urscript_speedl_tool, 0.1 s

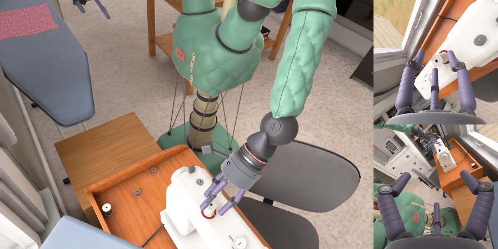R -262 424 868, 56 27 -79, -82 0 -58, 102. L 106 596 266, -49 80 -35, -18 30 94, 52. Camera 1629, 6 76 65, 100 -7 0

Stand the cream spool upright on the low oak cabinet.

speedl(in_tool([0.000, 0.000, 0.000, 0.00, 0.00, 0.00]), a=5) # right
rq_move(0) # right
speedl(in_tool([-0.007, 0.002, 0.031, 0.00, 0.00, 0.00]), a=5) # left
rq_move(124) # left
